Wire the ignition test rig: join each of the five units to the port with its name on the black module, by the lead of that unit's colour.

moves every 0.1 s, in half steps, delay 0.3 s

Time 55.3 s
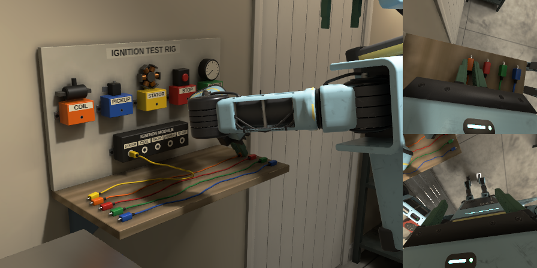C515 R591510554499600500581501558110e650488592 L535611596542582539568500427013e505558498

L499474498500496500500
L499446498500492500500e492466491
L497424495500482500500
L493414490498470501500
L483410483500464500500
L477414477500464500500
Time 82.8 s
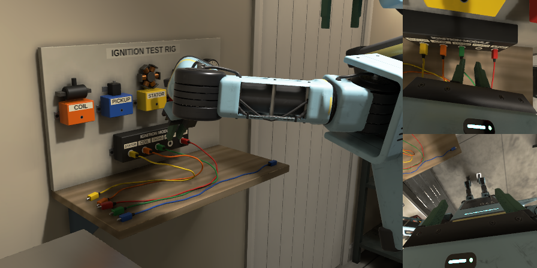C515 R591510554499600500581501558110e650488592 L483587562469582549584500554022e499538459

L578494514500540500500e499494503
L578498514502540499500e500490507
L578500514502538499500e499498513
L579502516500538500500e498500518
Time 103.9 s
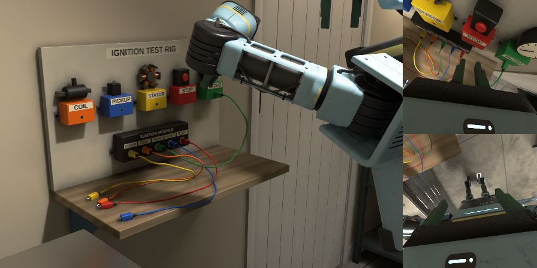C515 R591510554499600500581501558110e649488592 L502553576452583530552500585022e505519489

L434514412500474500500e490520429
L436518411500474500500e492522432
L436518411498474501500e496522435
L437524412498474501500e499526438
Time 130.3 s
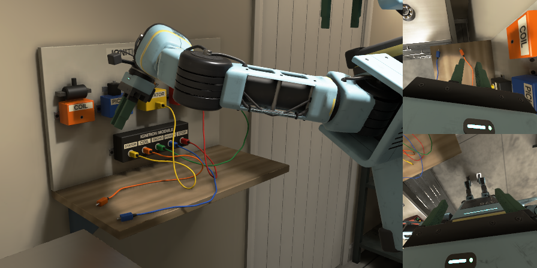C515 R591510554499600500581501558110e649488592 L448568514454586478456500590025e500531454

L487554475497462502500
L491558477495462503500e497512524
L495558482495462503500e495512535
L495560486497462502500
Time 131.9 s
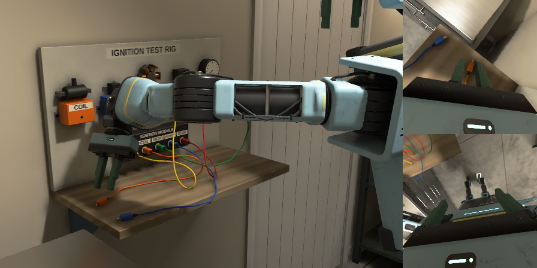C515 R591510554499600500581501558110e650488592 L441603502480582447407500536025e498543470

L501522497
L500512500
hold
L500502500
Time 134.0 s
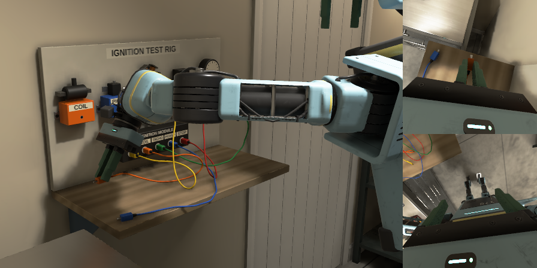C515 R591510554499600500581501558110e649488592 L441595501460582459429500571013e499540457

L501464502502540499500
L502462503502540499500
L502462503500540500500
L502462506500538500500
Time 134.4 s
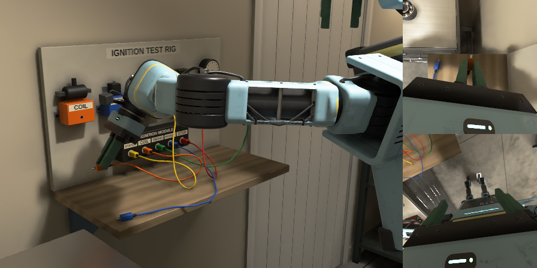C515 R591510554499600500581501558110e649488592 L441587502449582472452500588013e501539447

L502464506500538500500
L502464506502538499500
L503464508502538499500
L502464511501540502500
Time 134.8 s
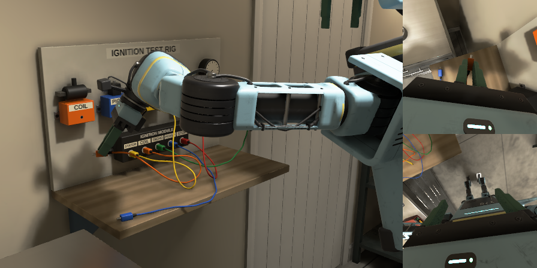C515 R591510554499600500581501558110e649488592 L442579503444582488480500598013e503539439

L501464512501540502500
L500464514500538500500
L498466518502538499500
L494468523502540499500
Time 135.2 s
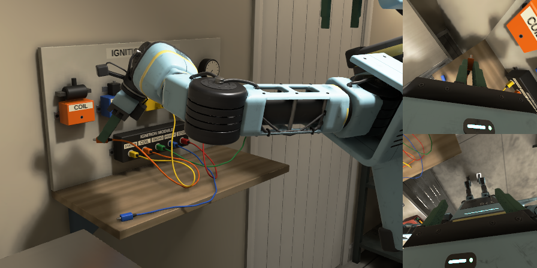C515 R591510554499600500581501558110e650488592 L442571504442582505509500600013e506540433

L489474527500540500500
L486482532500540500500
L483492536500540500500e494488512
L482502534501538502500e494488512
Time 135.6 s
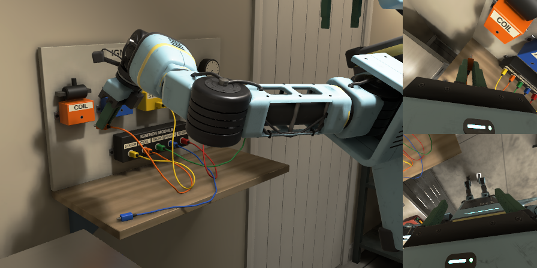C515 R591510554499600500581501558110e649488592 L442564508447582522537499593013e507540431

L481506532501538502500
L480512528500530500500
L483508524500522500500
L490506514
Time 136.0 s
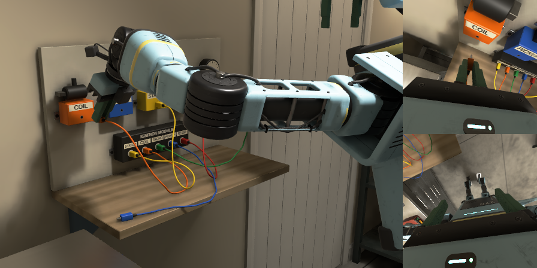C515 R591510554499600500581501558110e650488592 L438562516455582536562500578013e506537433

L495502503500504500500
hold
hold
L498500501
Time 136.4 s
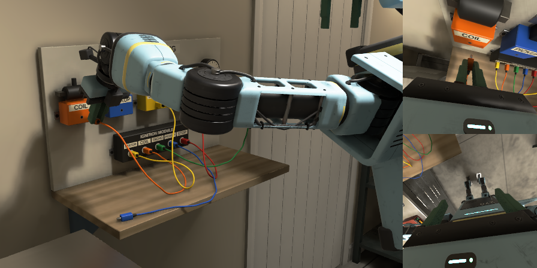C515 R591510554499600500581501558110e650488592 L435564520460582542572500569013e504537438

L487498502
L476496504
L474496508
L479498512
L486500512
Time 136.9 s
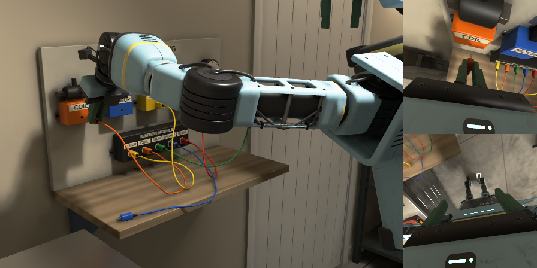C515 R591510554499600500581501558110e650488592 L434564520460582542573500569012e504536439

L489500512
L488500511
L486500512
L484500516
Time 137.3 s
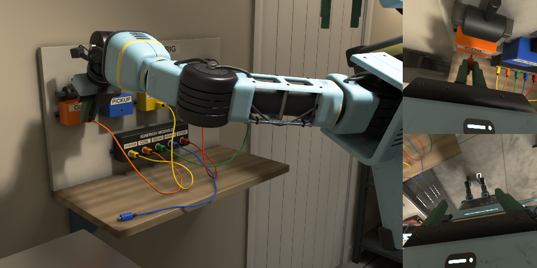C515 R591510554499600500581501558110e650488592 L429563522461582542573500569012e502535443

L479500519e494488523
L475502524
L474502525
L477502523
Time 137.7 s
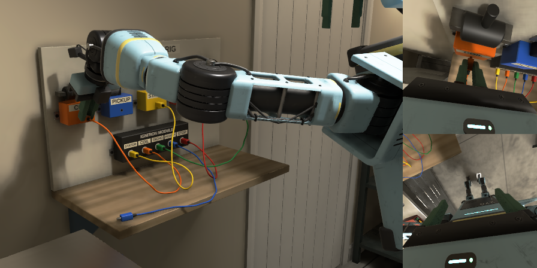C515 R591510553499600500581501558110e650488592 L428563523462583541573500569012e501534447

L478502520
L490502510
L499502498
L502500496
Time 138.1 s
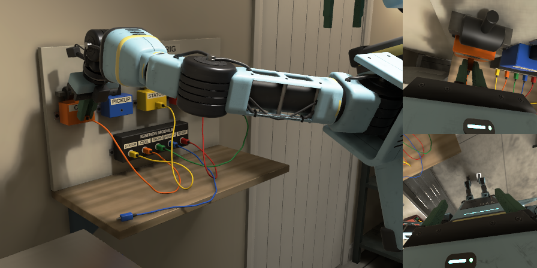C515 R592510553499600500581501558110e650488592 L427563524462584540573500569012e501533450

L503500498
hold
hold
L503500498
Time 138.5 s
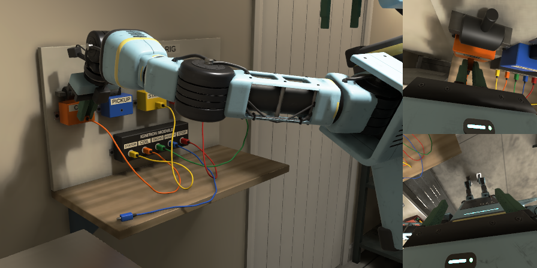C515 R590510554499600500581501558110e650488592 L427563524461582541573500569012e501534446

hold
L503500498499500498510
hold
hold
hold
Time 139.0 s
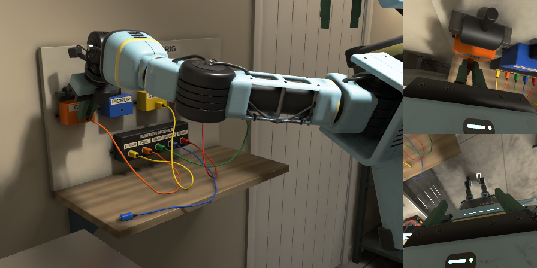C515 R590510554499600500581501558110e650488592 L427563524460582542572500569012e502534446

hold
hold
L509480489500496500500
L522460475500492500500
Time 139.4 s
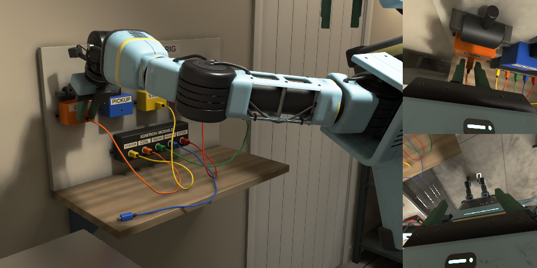C515 R591510554499600500581501558110e650488592 L428563524461582541572500569022e502534446

L532454461500480500500
L538462452500470500500
L540476446500466500500
L544488441500464500500
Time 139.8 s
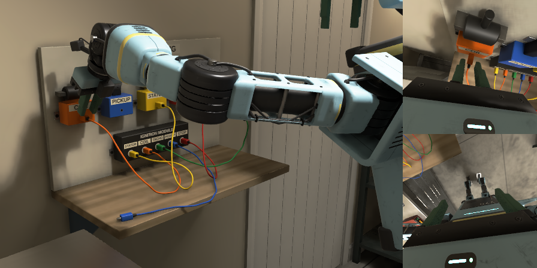C515 R591510554499600500581501558110e650488592 L431558520459582540569500572022e502534443

L544502441499464498500
L544516441499464498500
L542528442499462498500
L542538444497462499500
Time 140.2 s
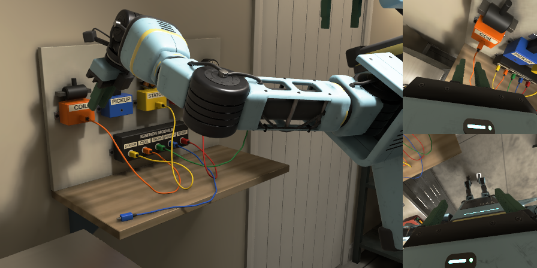C515 R591510554499600500581501558110e650488592 L440553508449581528548500587022e506536433

L536546451497464499500
L533554456499464498500
L529560461500464500500e516522477
L526566463500464500500e513520484
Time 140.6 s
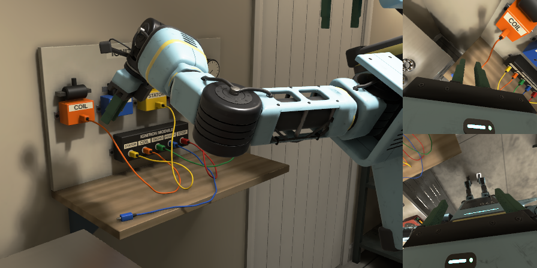C515 R591510554499600500581501558110e650488592 L449560496444582513523500597022e510542424

L522570468499464498500e508516490
L518568473499464498500e504506499
L515572480500464500500e499502506
L510572483498462501500e494498512
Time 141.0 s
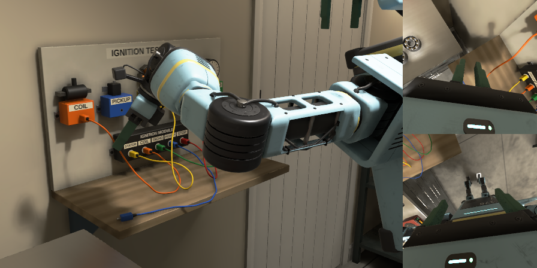C515 R591510554499600500581501558110e649488592 L454573488442582498496500600022e514546419

L510574486498464501500
L506570488500466500500
L504562492500472500500
L504548495500482500500
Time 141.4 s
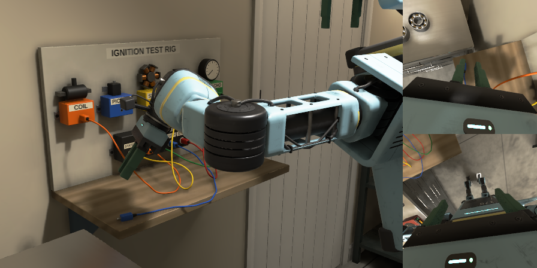C515 R591510554499600500581501558110e649488592 L457589484445582482470500595022e513547419

L502528499500492500500
hold
hold
hold
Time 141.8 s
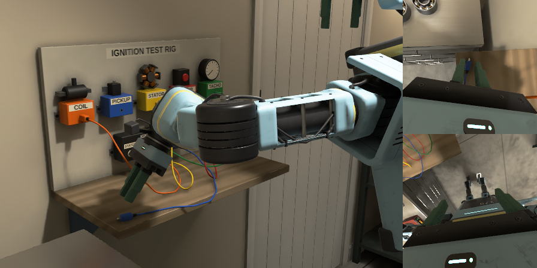C515 R591510554499600500581501558110e649488592 L458601482449582473454500589022e511546423

L501516502
L501532502
L501538502
L501532502
L500526500
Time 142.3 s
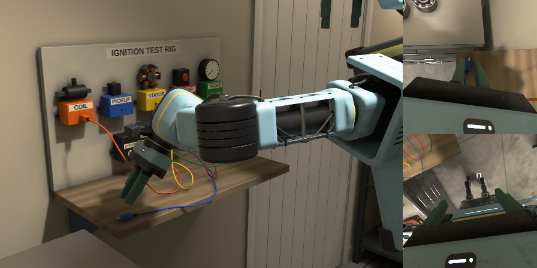C515 R591510554499600500581501558110e649488592 L458602482449582473453500588022e510546424

L500520500
L500512500
L500506500
hold
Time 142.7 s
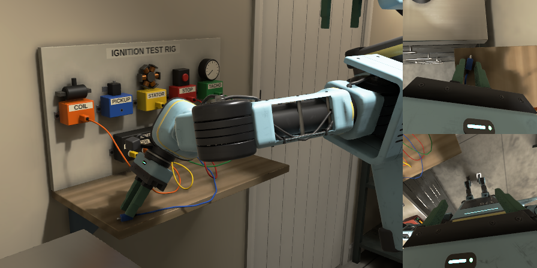C515 R591510554499600500581501558110e649488592 L458609483449582473453500588022e509546425

hold
L500500500500500500478
hold
hold
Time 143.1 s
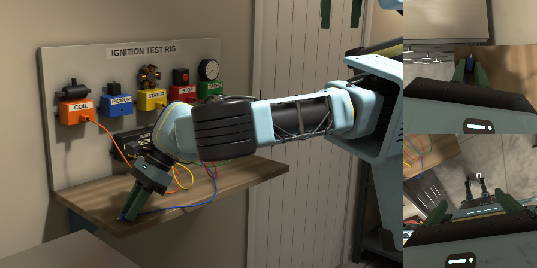C515 R591510554499600500581501558110e649488592 L458611483449582473453500588022e509546426

hold
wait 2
L498474501500502500500
L499448503500506500500
L500432507502518499500
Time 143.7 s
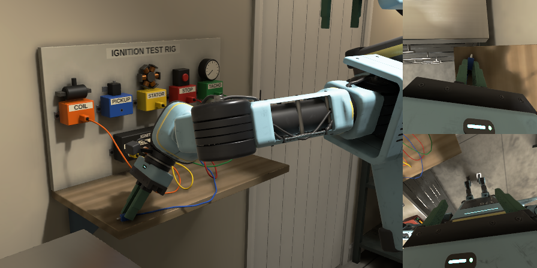C515 R591510554499600500581501558110e649488592 L458611483449582473453500588013e509546426

L502428513502530499500
L501428519500536500500
L501430526500536500500
L504432534499536498500
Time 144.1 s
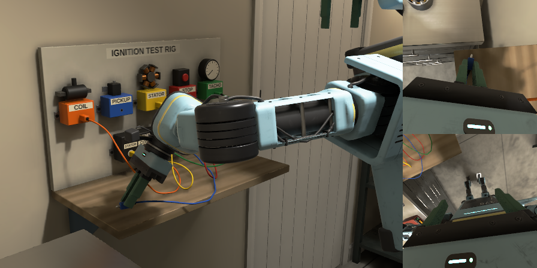C515 R591510554499600500581501558110e649488592 L458602483448582477459500591012e511546423

L506434540500536500500
L506438547500536500500
L506442551502536499500
L508446558502536499500
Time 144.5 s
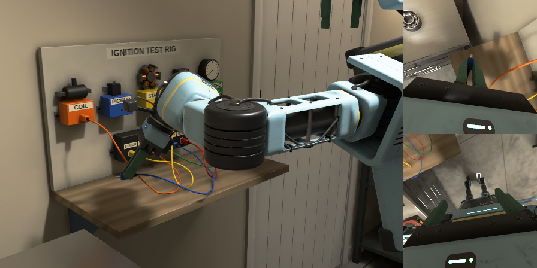C515 R591510554499600500581501558110e649488592 L459587489444582491485500599012e513546420

L507450563500538500500
L507456566500536500500
L506460569502536499500
L504466573502536499500e482474534
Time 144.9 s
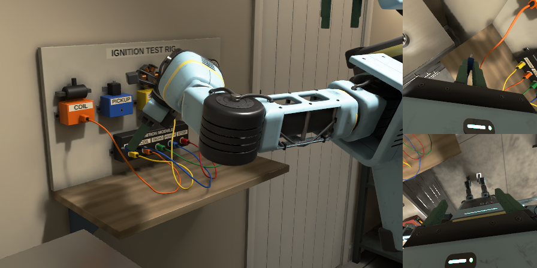C515 R591510554499600500581501558110e649488592 L461574499444582507512500599012e511544422

Re504496499 L502472577502538499500e483468536
L498478579501538502500
L495488577501536502500
L489492576502534499500
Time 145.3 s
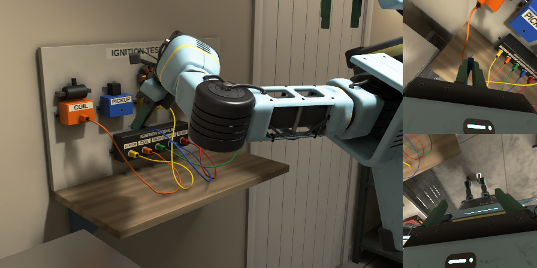C515 R591510554499600500581501558110e650488592 L462565514448582521538500593012e508540429

L484502572502534499500
L480508560500528500500
L480512541501518502500
L486508522
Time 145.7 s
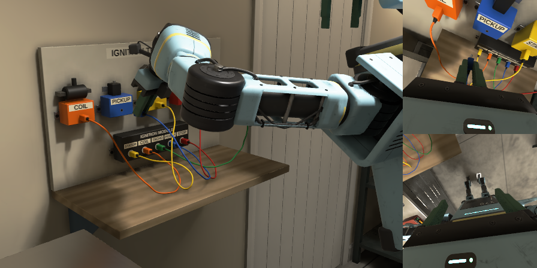C515 R591510554499600500581501558110e650488592 L461562530455582535561500579012e504535438

hold
L500500500500500500500
hold
hold
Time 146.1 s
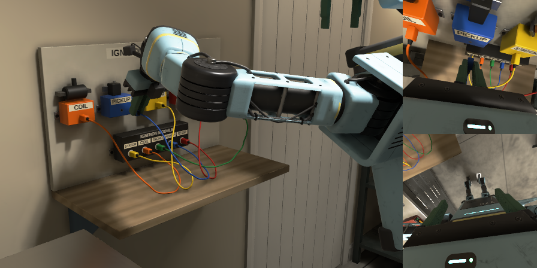C515 R591510554499600500581501558110e650488592 L457564540461582541572500569012e502533445

L487498502
L476498504
L474498508
L481500511
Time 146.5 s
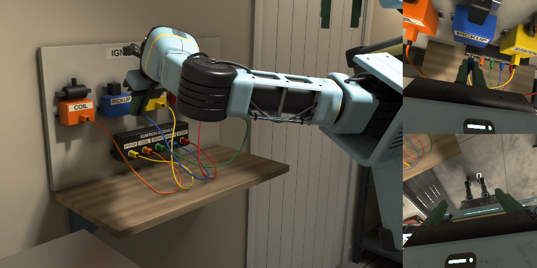C515 R591510554499600500581501558110e650488592 L457564540461582541572500569012e502533445

L486500512e497488514
L488500511
L487498514
L487500514
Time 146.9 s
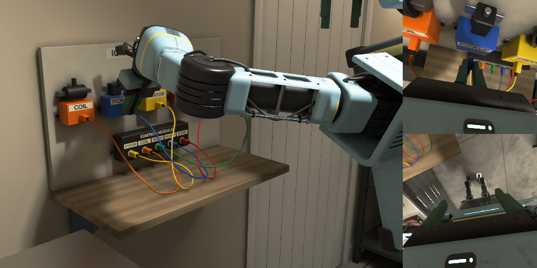C515 R591510554499600500581501558110e650488592 L452563542461582541572500569012e501532448

L484500516
L479500519
L475500524
L475500524
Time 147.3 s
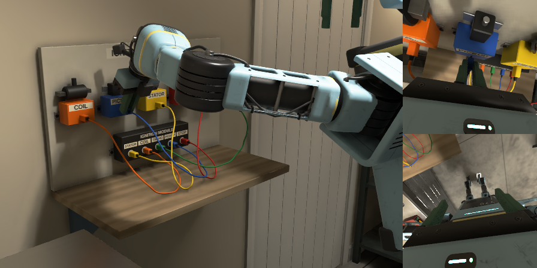C515 R591510554499600500581501558110e650488592 L450563544462583540572500569012e501531451

L475500524505500504500
L478502520
L488500511
L499500498
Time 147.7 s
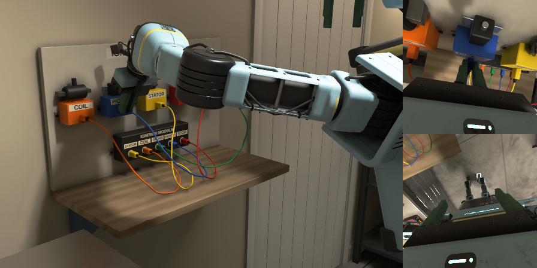C515 R592509553499600500581501558110e650488592 L449563545463584539573500569012e501530454

L504500495
L505500497
L505500497
hold
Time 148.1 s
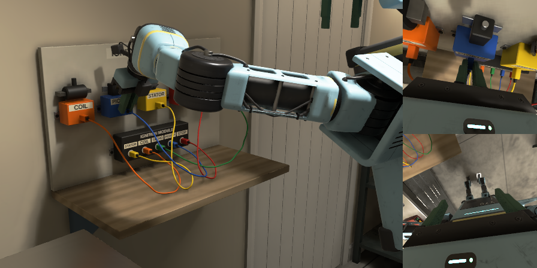C515 R590510554499600500581501558110e650488592 L449563545462583541573500569012e501531452

hold
L505500497499500498510
hold
hold
hold
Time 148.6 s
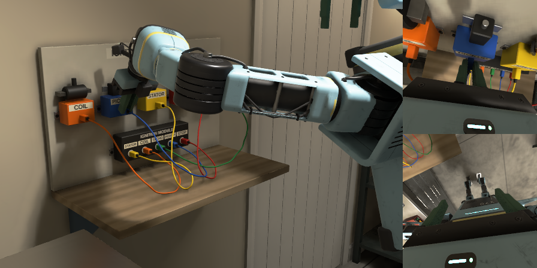C515 R590510554499600500581501558110e650488592 L449563545461582542573500569012e501531451

L501498497
L508482490
L519464482
L530448470
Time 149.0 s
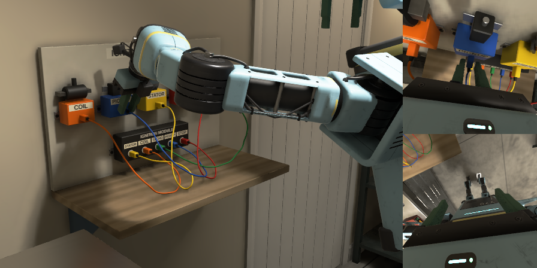C515 R591510554499600500581501558110e650488592 L450563544461582542573500569022e501531451

L540440460500500500538
L544438455
L546440454
L545440452
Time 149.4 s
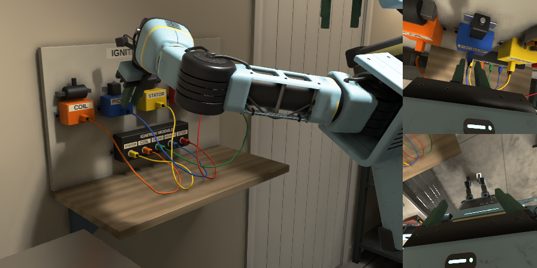C515 R591510554499600500581501558110e650488592 L454557540461582541573500569022e502531447

L543442453e512494472
L536452463e510492479
L525466476
L514482488
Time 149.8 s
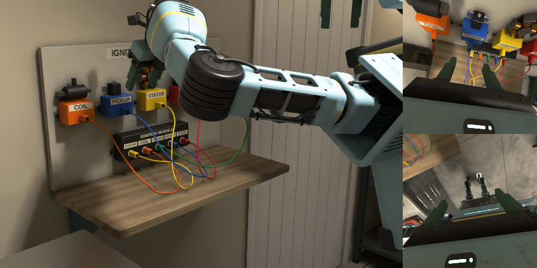C515 R591510554499600500581501558110e650488592 L463544530461582541572500569060e504531439

hold
hold
hold
hold
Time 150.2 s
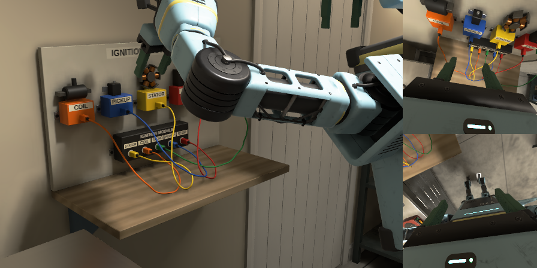C515 R591510554499600500581501558110e650488592 L469536524461582541572500569060e506530436

hold
hold
hold
hold
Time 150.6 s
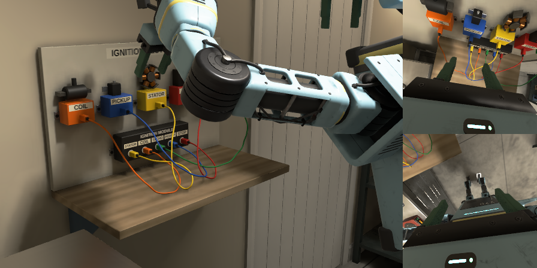C515 R591510554499600500581501558110e650488592 L469536524461582541572500569060e506530436

hold
hold
hold
hold
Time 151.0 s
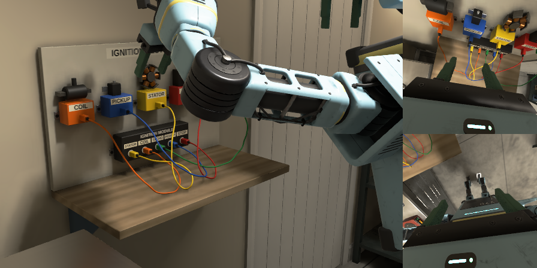C515 R591510554499600500581501558110e650488592 L469536524461582541572500569060e506530436

done
